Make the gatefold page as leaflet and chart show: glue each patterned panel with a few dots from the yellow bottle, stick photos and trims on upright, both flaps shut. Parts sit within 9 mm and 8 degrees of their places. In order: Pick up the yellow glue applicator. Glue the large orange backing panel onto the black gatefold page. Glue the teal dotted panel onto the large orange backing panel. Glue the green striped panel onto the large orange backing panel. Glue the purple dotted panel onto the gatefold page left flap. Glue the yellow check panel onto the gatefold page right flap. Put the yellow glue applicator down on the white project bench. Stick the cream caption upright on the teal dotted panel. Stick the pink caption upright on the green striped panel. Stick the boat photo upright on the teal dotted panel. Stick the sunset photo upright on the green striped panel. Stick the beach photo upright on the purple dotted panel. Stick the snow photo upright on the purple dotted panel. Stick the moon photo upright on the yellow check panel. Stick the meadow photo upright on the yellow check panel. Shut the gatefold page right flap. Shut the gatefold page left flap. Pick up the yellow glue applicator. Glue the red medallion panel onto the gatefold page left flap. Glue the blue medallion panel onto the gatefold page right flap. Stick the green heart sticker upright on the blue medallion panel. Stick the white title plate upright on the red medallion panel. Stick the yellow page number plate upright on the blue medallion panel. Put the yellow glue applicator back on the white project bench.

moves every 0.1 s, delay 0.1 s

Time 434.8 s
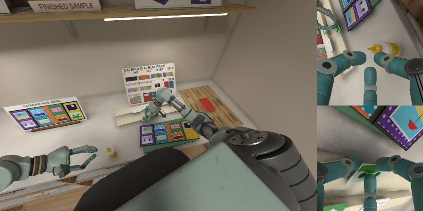C549 R483662360455588486416453473018t500480645i514508644m487508644e558619318 L426626287560567544524537410014t500515647i513493647m486493647e363570198 E471549

Rt500500501i501500501
R501497500i500500501
R501492499t500502500m501499500
R501485499
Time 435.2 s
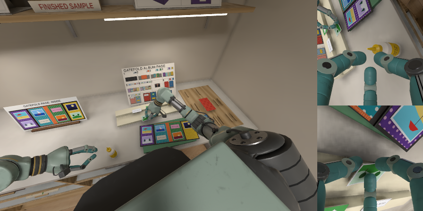C549 R483662360455588486416453473019t500480646i514508645m486508645e558619319 L426626287560567544524537410014t500515647i513493647m486493647e362570198 E471549

R501476499i499499500
R501469500t500501500i498499500m501499500
R501464500t500501500m501499500
R501465499t500502499i498499499m502499499
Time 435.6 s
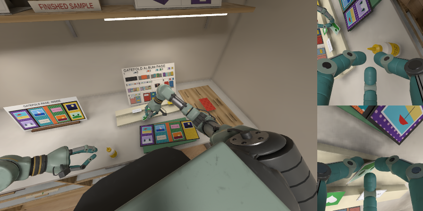C549 R483651360455588486416453473015t500482646i513507645m488507645e561615323 L426626287560567544524537410014t500515647i513493647m486493647e362570198 E471549

R501476499t500503499i497498499m503499499
R501488499t500503499i497498499m503498499
Rt500503499i497498499m503498499
Rt500501500i499500500m501500500
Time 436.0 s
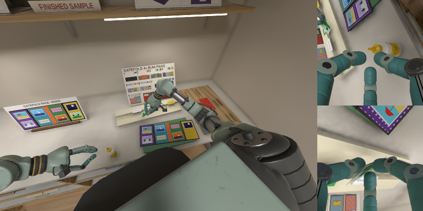C549 R483645360456588486416453473009t500485645i510506644m490506644e562612325 L426626287560567544524537410014t500515647i513493647m486493647e362570198 E471549

Rt500500501i501500501m499500501
R502497498t500501500i499500500m501500500
R508489495500500501500t500504499i496497498m504497498
R518481491t500505498i494496497m506496497
